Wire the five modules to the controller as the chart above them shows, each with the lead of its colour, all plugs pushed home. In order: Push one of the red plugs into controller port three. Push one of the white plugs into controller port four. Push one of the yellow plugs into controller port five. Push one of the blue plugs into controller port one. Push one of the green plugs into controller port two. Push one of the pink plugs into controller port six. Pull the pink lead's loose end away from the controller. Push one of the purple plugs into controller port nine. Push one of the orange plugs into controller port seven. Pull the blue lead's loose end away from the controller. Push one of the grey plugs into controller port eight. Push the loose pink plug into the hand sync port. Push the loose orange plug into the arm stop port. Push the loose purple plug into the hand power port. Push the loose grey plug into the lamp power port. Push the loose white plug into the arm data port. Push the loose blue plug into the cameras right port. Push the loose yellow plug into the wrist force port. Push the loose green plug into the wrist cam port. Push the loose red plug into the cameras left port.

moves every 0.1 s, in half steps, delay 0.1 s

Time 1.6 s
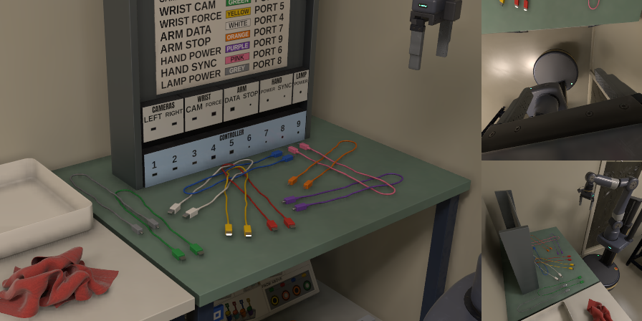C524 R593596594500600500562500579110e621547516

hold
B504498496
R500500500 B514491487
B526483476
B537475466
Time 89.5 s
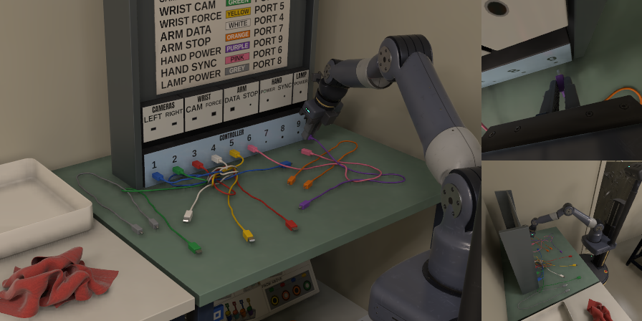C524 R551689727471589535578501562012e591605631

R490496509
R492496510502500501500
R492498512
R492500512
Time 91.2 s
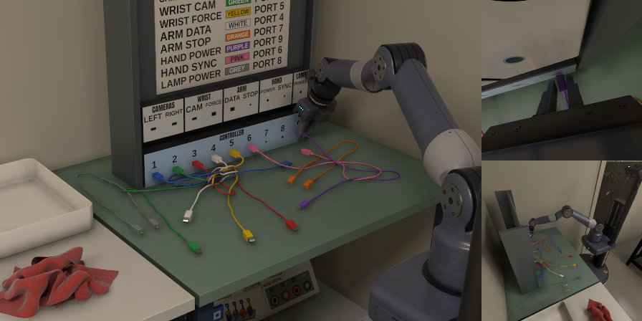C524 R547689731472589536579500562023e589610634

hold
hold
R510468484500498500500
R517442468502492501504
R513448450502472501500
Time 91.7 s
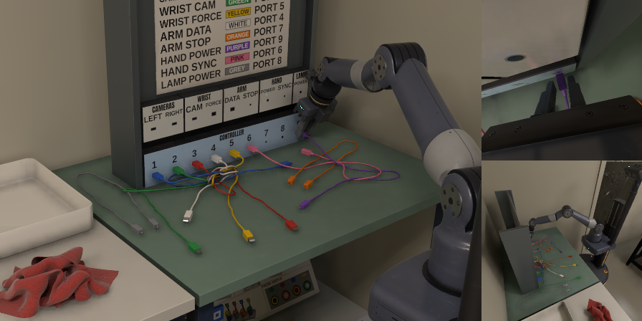C524 R548687730472589535578500562023e590608633

R504476434500450500500
R498490427500438500500
R496492427499436502504
R498496427497438501504
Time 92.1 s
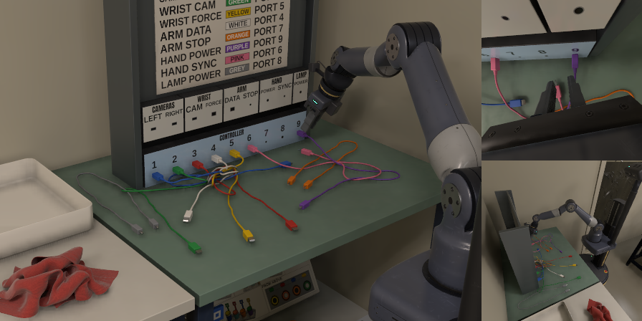C524 R549680717462589526555499584023e594596627

R498496425499436502497
R498496425499436502500
R500498426498438499500
R500502426498438499500
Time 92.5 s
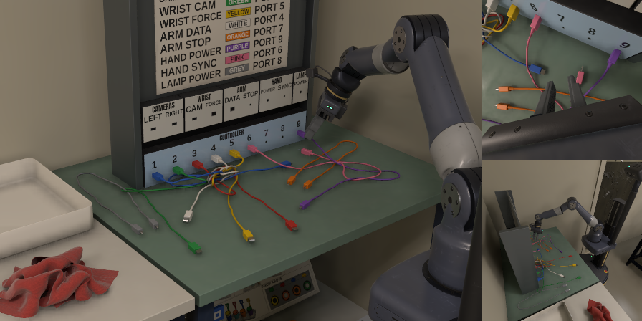C524 R549679701453588505510500599024e596592624

R500502426499436502500
R502502427499436502500
R505504425497436501500
R504506427497438501500
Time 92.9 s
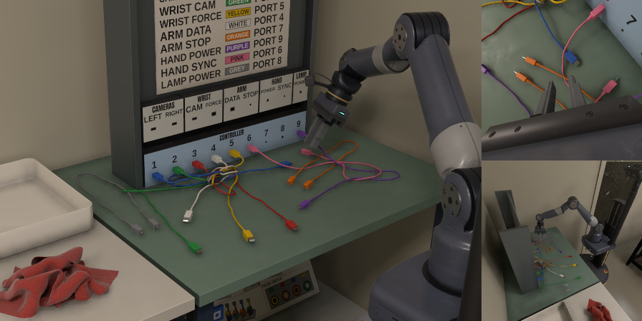C524 R549680686455588483464499593024e596590623

R504508427497436501500
R504512434500438500500
R501520441500440500500
R501522460498456499500
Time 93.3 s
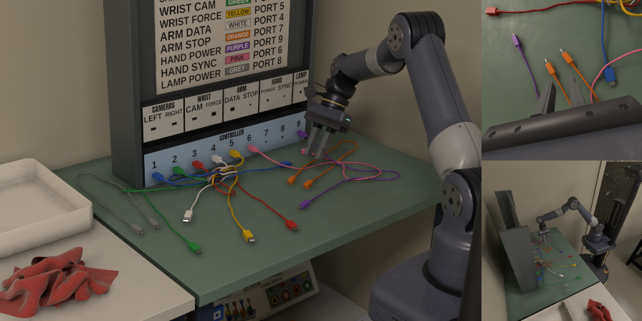C524 R549682670467587464426500567024e593590621

R499522478498472499500
R499512491
hold
hold
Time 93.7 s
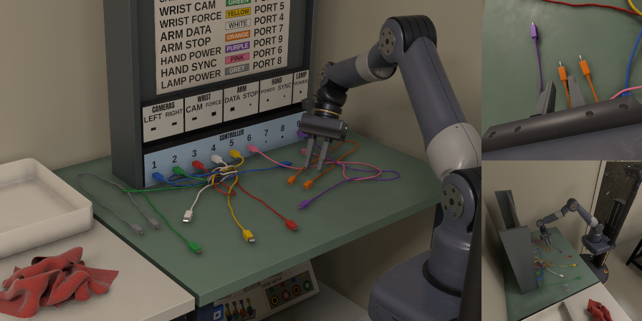C524 R549686665477587457412500548024e589592622

hold
R496510494504502499500
R491522490508504496500
R492528487505504498500
R494530485
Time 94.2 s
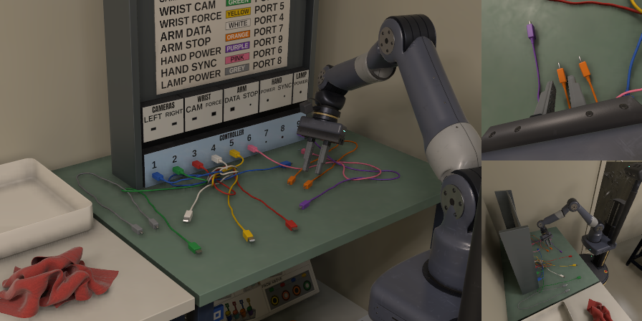C524 R548689664477589460413500549024e588592621

R496526488
R495516490
R498508495
hold
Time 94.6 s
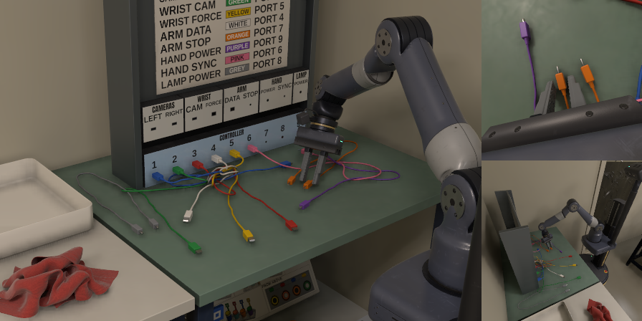C524 R547694662477589461413500550024e587593622

hold
R503498499500500500476
hold
hold
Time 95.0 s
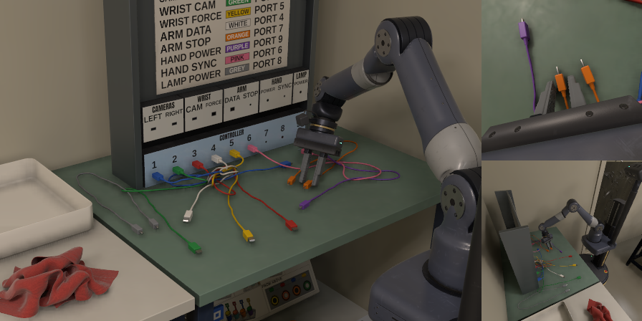C524 R546695661477589461413500550022e587593622

R501498498
hold
R501492498
R502484501
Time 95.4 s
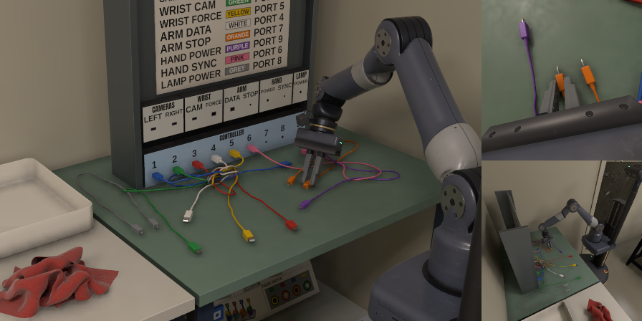C524 R546695661477589460413500550012e587593622

R503470503
R504460506
R504460506
R505466504
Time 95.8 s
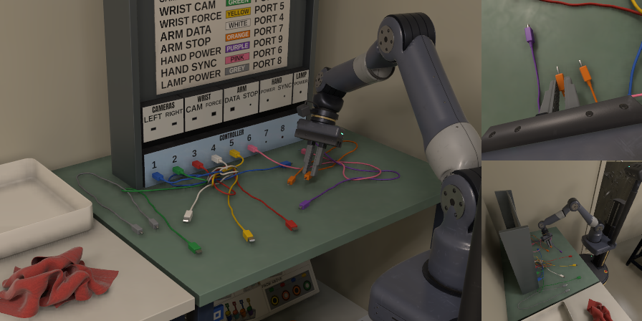C524 R547688662477589461413500550012e588591620

R504480501
hold
hold
R490498518500528500500
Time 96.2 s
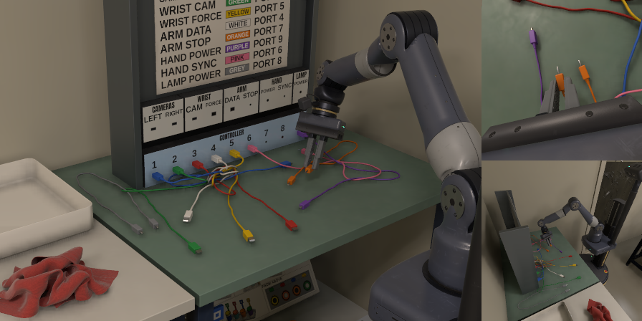C524 R547685663477589460413500550012e589589619

R478496539500554500500
R475496547500564500500
R475496547502566501500
R475494547502566501500
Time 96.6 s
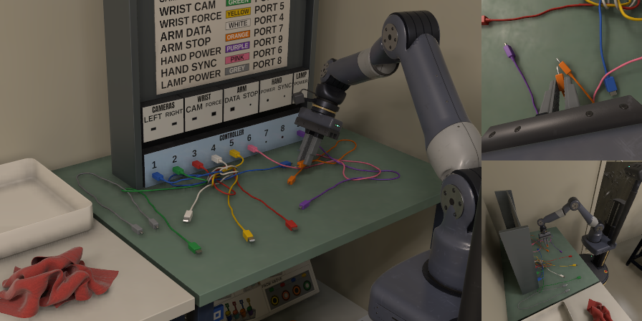C524 R543684671464589472439501579012e590590620

R477494547500564500500
R479496550500566500500
R479496550502564501500
R479496550503564499500
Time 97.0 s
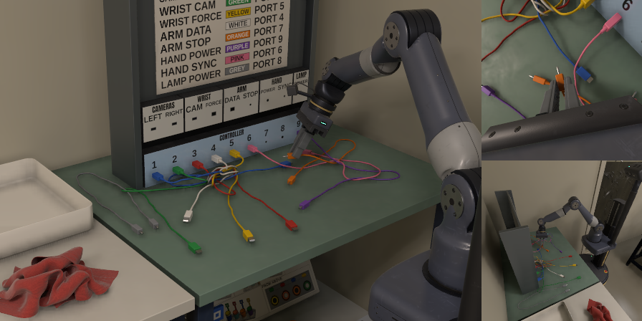C524 R538684682455589491483501598012e590589619

R479496548500566500500
R482496547500564500500
R482498547502566501500
R481506542502564501500
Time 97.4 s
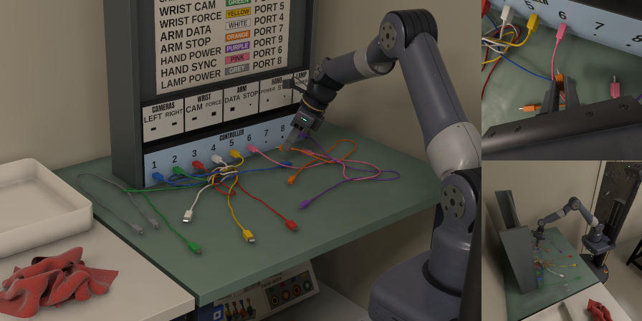C524 R533683693457589513531501595012e588588618

R482514538500564500500
R482522538500564500500
R481524538502558501500
R485516526502536501500
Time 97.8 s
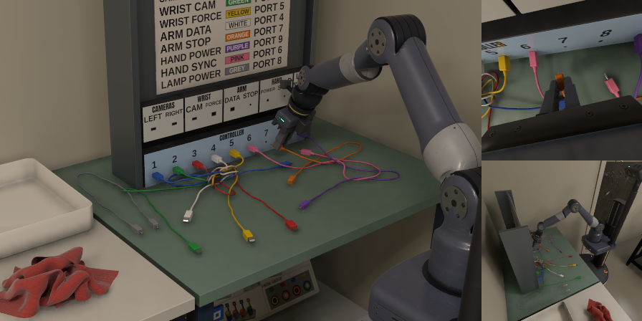C524 R529687702468590531571501570012e583591618

R491504514
R496498505
hold
hold
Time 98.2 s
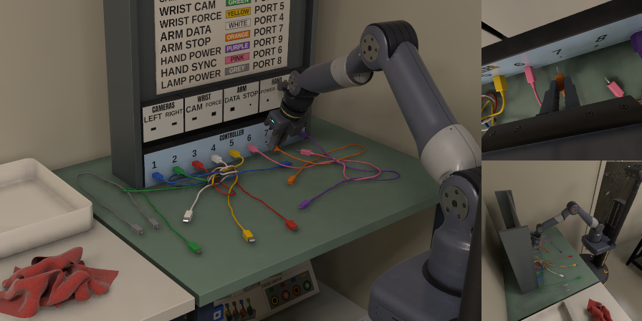C524 R527689705471589535578500562012e579595620

R503498499
hold
hold
R502498501
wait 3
R502498505499502502500
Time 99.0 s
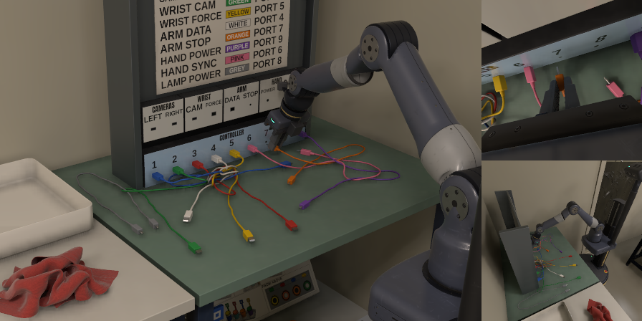C524 R527689705471589535578501563012e579595620

R504498512
R504498514
R502496513
R498496512
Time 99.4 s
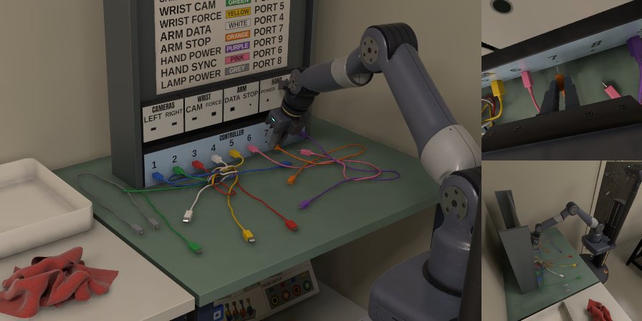C524 R527689707471589535579501562012e580597621

R494498511
R492500510
R492498510
R492498512
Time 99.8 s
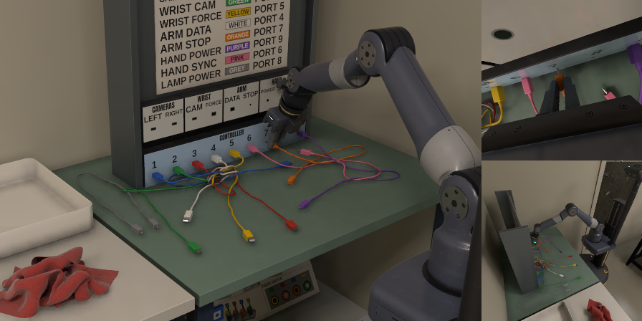C524 R526689710471589534578501562012e579599623

R491498514
R491498514
R488498515
R492498512503502503500
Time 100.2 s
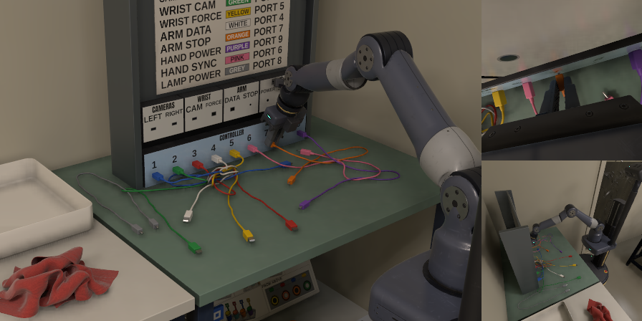C524 R524689712472590534578502562012e578602624

hold
R499498502
R503498497
R506498496
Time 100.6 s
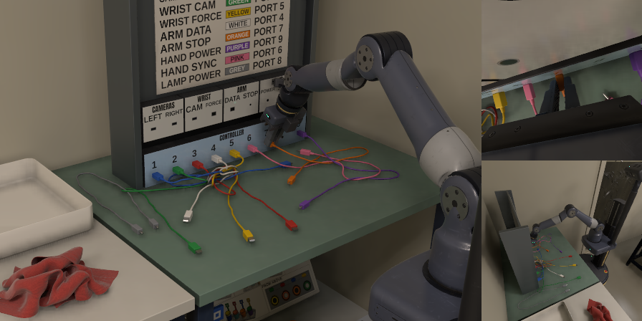C524 R524689712471589535579502562012e578602624

hold
hold
R503498497501500498514
R503498499501500498511
hold
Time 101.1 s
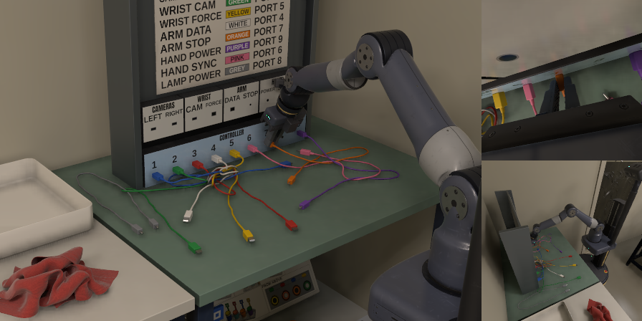C524 R524689712471589535579501562012e578601624

hold
hold
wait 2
R511470487
R517446476500506500497
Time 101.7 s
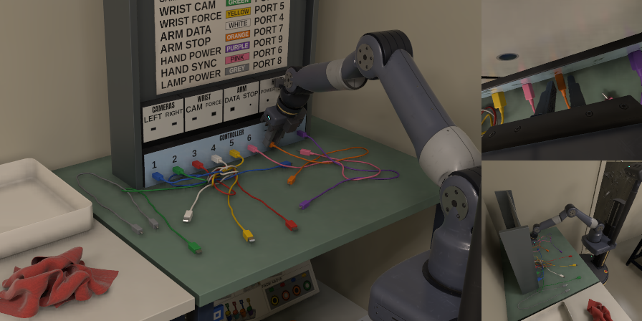C524 R525689712471589535579501562023e578601624

R512450466498526499507
R500478462496546499514
R494494462496556499500
R492498461496560499491
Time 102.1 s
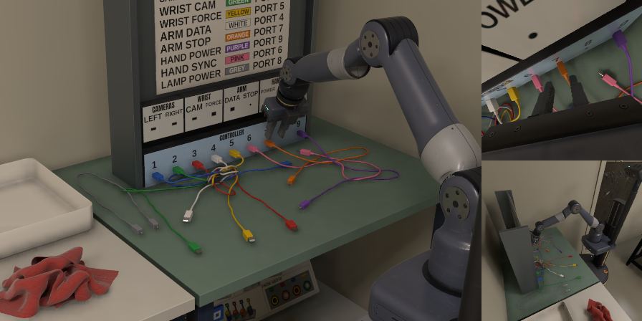C524 R526681704480590540591502541033e578592617

R492498461496560499500
R491498459494560498500
R491500459494560498500
R493500459496560499500
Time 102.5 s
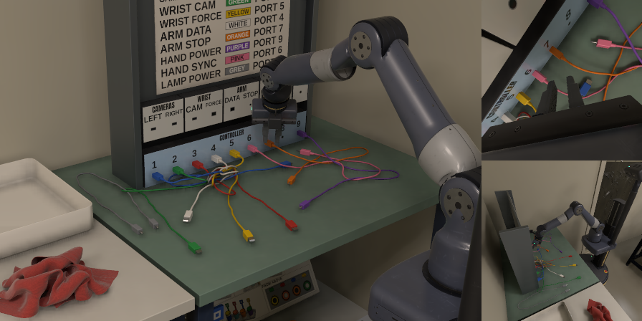C524 R524681696500591541600501498020e572591612

R493500459496560501500
R492500457495558502500
R491500459497558503500
R492502461497560501500
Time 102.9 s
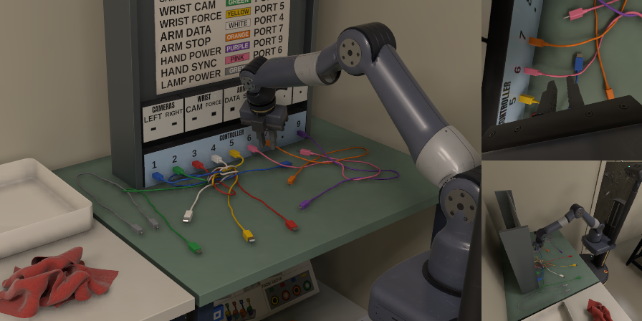C524 R522681687516593534589501455020e566594610

R499514472495560502500
R505522485495556502500
R510524495497540501500
R509518499499522502500
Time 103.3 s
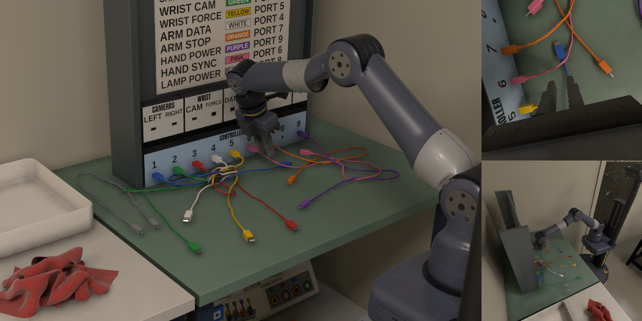C524 R522685682527594522563500422020e561601611

R506510500499510502500
hold
hold
hold
R511510491500500500493
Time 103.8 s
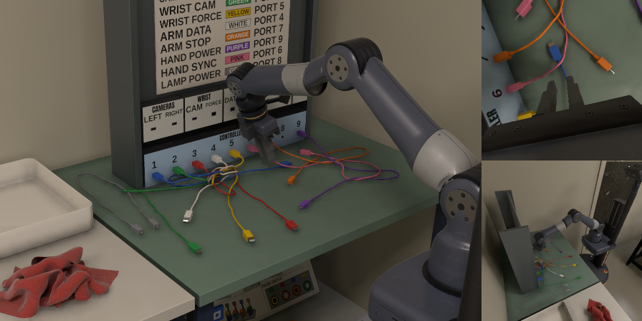C524 R522687682528594519558500418020e561603613

R522522486
R519526494
R513524500
R508522503
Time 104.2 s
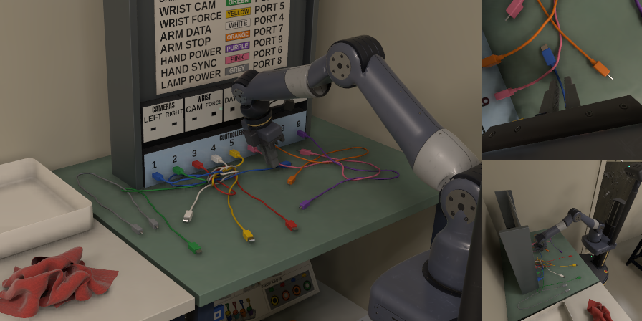C524 R525691681528594519557500418013e562602613

R508520503
R506516502
R506510502
R504508501500500500487
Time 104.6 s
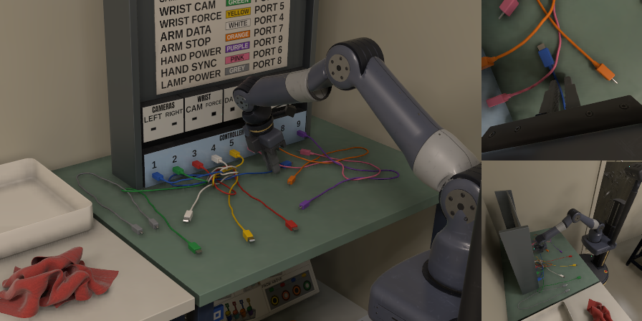C524 R526695681528594519557500418013e562603614

hold
hold
hold
hold
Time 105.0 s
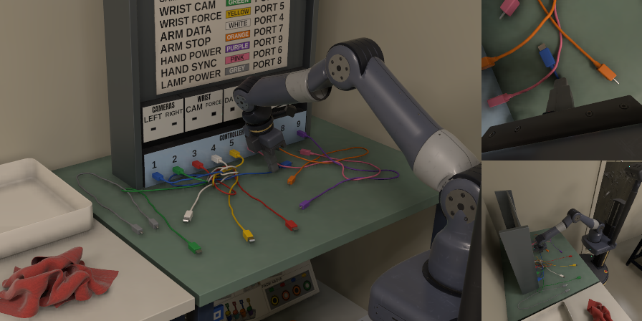C524 R526695682528594520557500418000e562603614

hold
hold
hold
R504508499500500500514
R504508499500500500512
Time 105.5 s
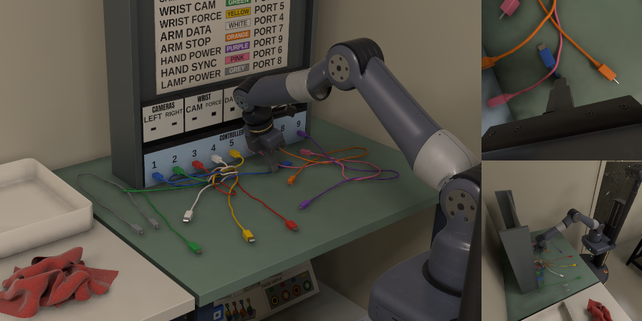C524 R526695682528594520557500418000e562603614

R504506499
hold
hold
hold
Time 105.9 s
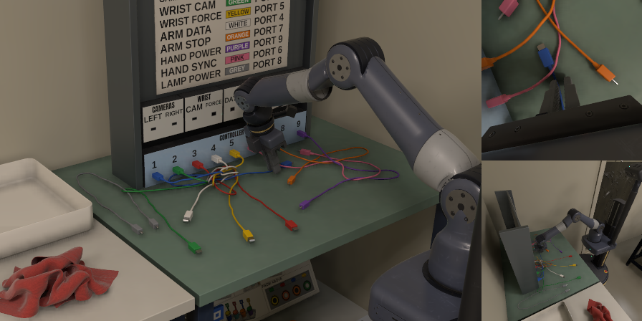C524 R527695681528594520557500418012e562603614

R498492499500500500503
R494482498
R489482501
R488490504
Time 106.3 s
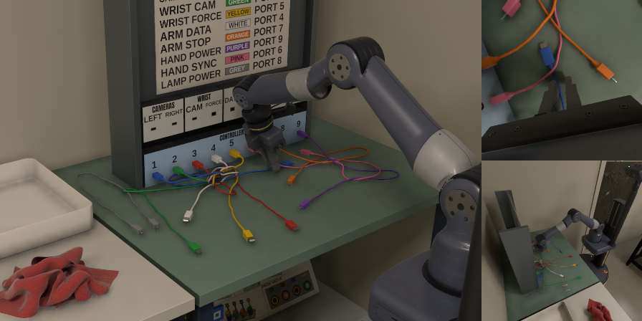C524 R526693681528594520557500418015e562603613

R494504506
R502514505
R507516505
R506512502
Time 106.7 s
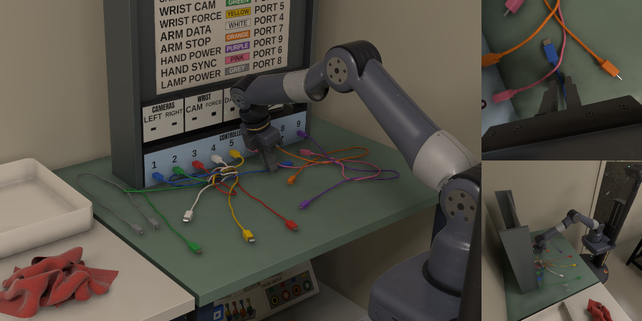C524 R525695683528594520557500418015e561605614

R504506501500500500500
hold
hold
R503502499500500500485
hold
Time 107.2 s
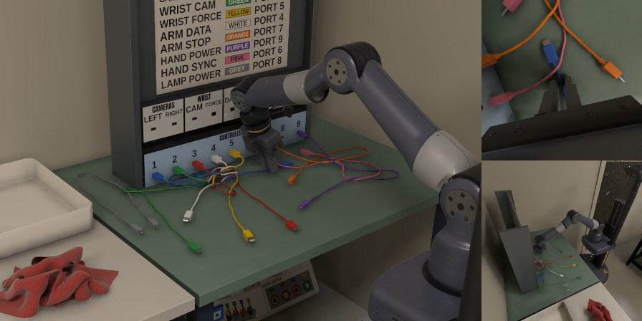C524 R525696683528594520557500418015e561606615

hold
hold
hold
hold
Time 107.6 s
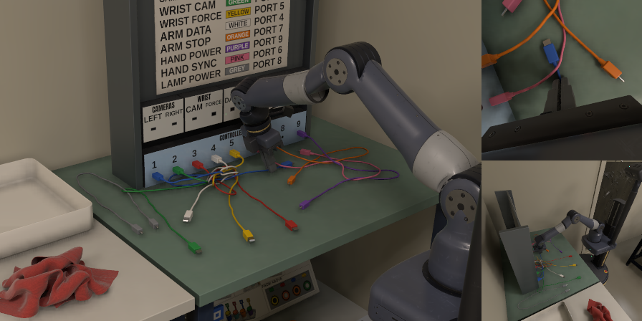C524 R525696683528594520557500418003e561606615

R499484496
R498470489
R492468474
R486480461
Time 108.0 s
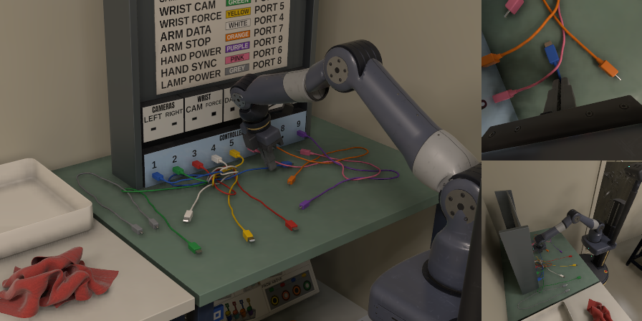C524 R524693682528594520557500418003e561604613

R479488446
R474494434
R474494429
R475500432
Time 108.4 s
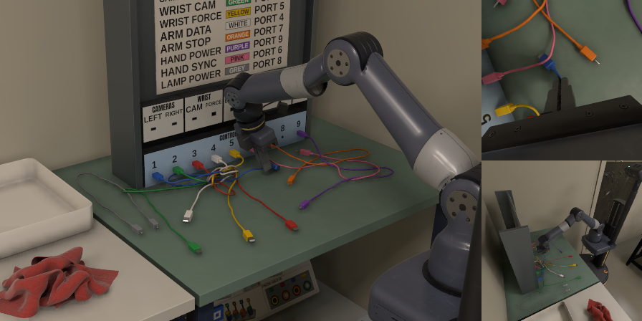C524 R520690671528594520558500418003e559598607

R481518451
R490534473
R499526491
hold
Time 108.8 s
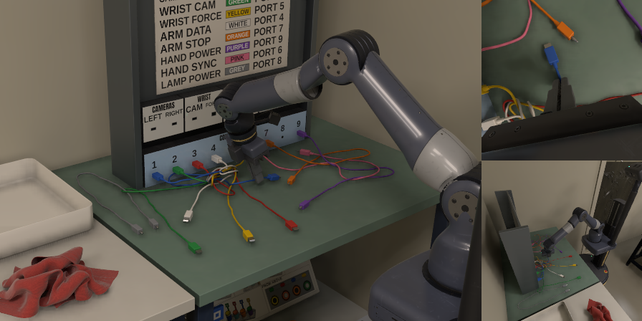C524 R516694660528594520557500418003e556597603

hold
hold
R502500501500500500515
R502500501500500500509
